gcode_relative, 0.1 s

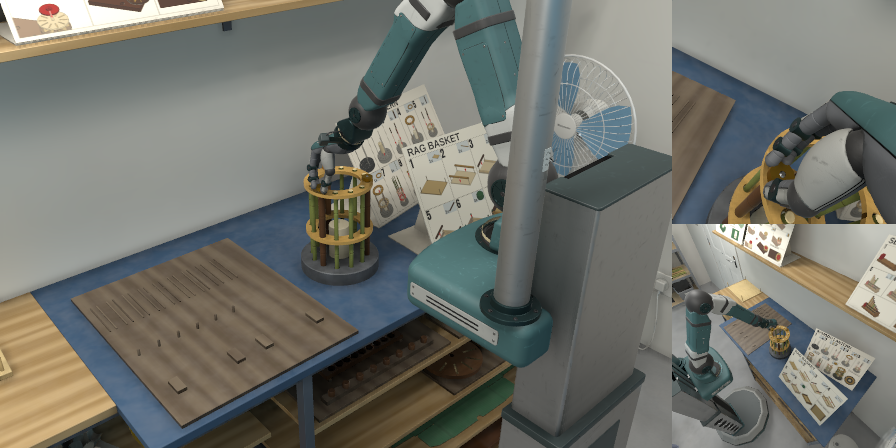R 551 45 1096, 5 20 -98, 97 -22 1, 14, tips 10 32 123, 23 56 125, 10 65 125. Base. Camera -541 906 1764, 67 -56 -48, -65 -76 -2

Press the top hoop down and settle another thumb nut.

G91 G1 X-0.1 Y0.6 Z-0.2 A-0.1 B-0.1 C0.3 S0.0
M100 (thumb) 1.0 0.0 0.0
